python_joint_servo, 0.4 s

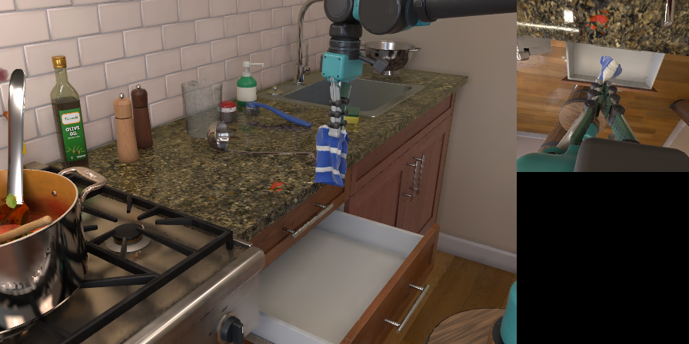R joints -12 0 99 3 90 -6, 684 78 1069, -1 5 -100, 31 -95 -5, 3. Camera -126 761 1414, 79 -47 -39, -51 -86 0
arm.servo_j([-0.217, -0.004, 1.724, 0.054, 1.573, -0.097])
arm.gripper.move(0.003)

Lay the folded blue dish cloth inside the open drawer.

arm.servo_j([-0.156, -0.084, 1.719, 0.050, 1.586, -0.266])
arm.gripper.move(0.000)
